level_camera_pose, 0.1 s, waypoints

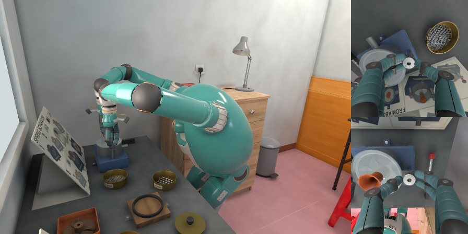R -343 438 1024, 0 100 0, -48 0 88, 25, tips 0 -23 146, 12 19 146, -12 21 146. L -274 438 887, 0 100 0, -5 0 -100, 17, tips 0 18 144, 12 -16 145, -12 -16 145. Base. Camera 1348, 1 33 95, 100 -2 0
R414609506500600500452500588025t500500500i500500500m500500500 L432609472500600500495500400017t500500500i500500500m500500500 B500500500

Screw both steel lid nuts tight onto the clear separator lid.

R414609506500600500418500557032t500498500i500505500m500503500 L432609472500600500450500413000t500465478i500526487m500529486 B499500500
